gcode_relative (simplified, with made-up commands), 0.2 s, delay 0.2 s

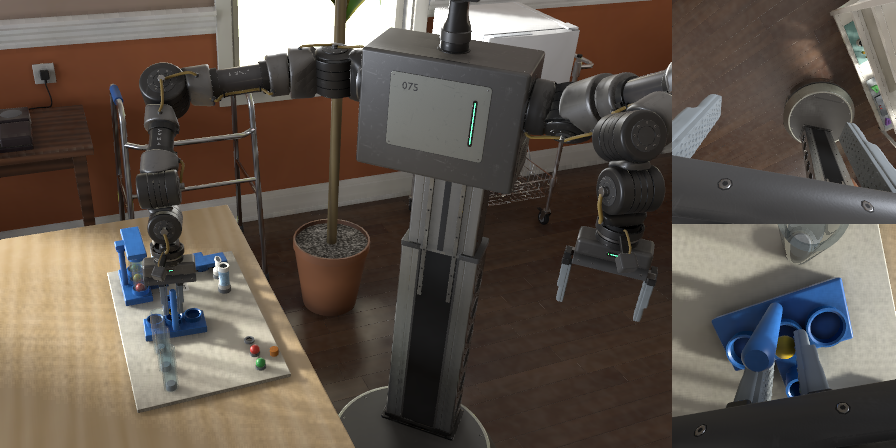R 470 -466 64, 10 7 -99, 57 -82 0, 20. L 489 392 378, 0 0 -100, 0 -100 0, 110. Base. Camera 1552 353 1091, -79 -32 -52, -39 92 4

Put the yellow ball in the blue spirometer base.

T1 G91 G1 X0.3 Y-0.3 Z-2.4 A0.0 B0.0 C0.0 S19.0
